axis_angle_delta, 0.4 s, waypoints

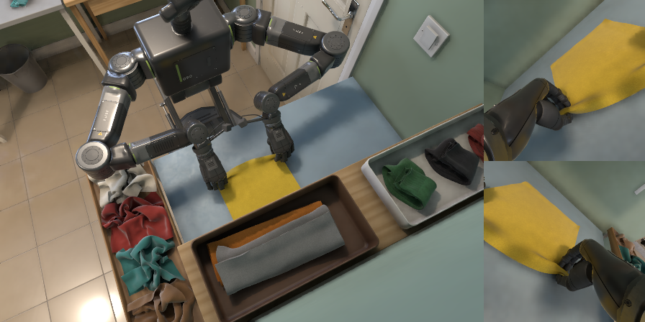R 470 -97 17, 8 0 -100, 100 -1 8, 15, tips 15 29 125, 21 58 126, 4 59 125, -13 56 122, -28 63 110. L 481 128 17, 8 0 -100, -100 1 -8, 13, tips 15 -30 125, 21 -57 126, 4 -59 125, -13 -55 122, -28 -60 109. Base. Camera 844 -173 1043, -36 16 -92, 46 89 -3

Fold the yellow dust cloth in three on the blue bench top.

right position: 0.6 0.0 -0.2; rotation: -0.35 -0.94 0.00 1.5; gripper: 0.0; thumb: 0.1 1.2 -0.1; index: 0.0 -1.1 -0.1; middle: 0.0 -0.9 0.0; ring: 0.0 -0.9 0.0; little: 0.0 -1.0 0.0
left position: 0.5 0.0 -0.1; rotation: -0.04 -1.00 -0.05 1.3; gripper: 0.0; thumb: 0.0 -1.0 0.0; index: 0.0 1.0 -0.1; middle: 0.0 0.8 0.0; ring: 0.0 0.8 0.0; little: 0.0 0.6 0.0
base: 0.0 0.0 0.0
